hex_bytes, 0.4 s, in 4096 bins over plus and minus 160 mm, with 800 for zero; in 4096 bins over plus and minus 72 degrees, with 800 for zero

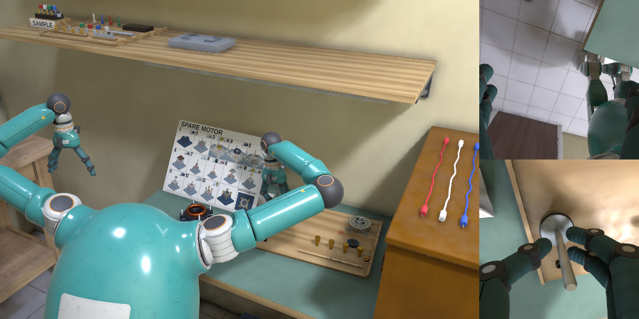R 126 859 1311, 9 99 -5, 87 -11 -48, 14, tips 0 -16 145, 12 15 147, -12 15 147. L -565 720 1312, 0 100 0, 98 0 -22, 126, tips 0 75 145, 12 -74 147, -12 -74 147. Camera 1815, 0 46 89, 100 0 0

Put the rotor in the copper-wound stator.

7F67FB81A800800800E538008187FE8007E47FE8007DE7FF800800800800800800000800800800800800800800800800
